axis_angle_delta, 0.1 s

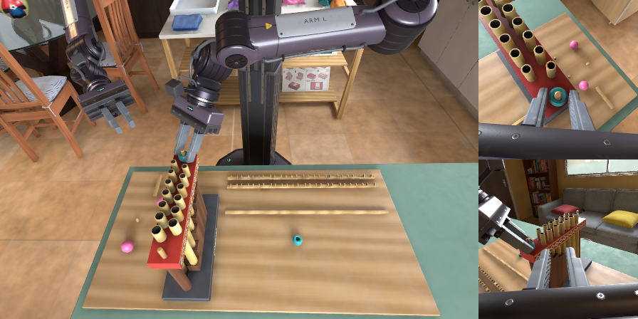R 528 -115 287, 50 85 -17, 86 -50 0, 20. L 524 30 237, 56 -20 -80, -34 -94 0, 28. Base. Camera 831 310 662, -59 -28 -76, -37 93 -5

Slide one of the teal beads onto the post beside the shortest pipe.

right position: 0.0 0.0 0.0
left position: -0.2 0.1 0.5; gripper: 2.8
base: 0.0 0.0 0.0
